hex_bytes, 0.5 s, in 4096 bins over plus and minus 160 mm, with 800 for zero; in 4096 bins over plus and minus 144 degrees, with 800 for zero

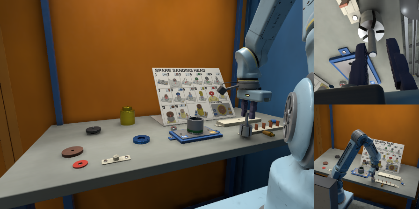R 315 139 555, 0 100 0, 23 0 -97, 24. Camera 229, 0 18 98, 100 1 0

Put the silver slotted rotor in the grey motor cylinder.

80681B822800800800A92
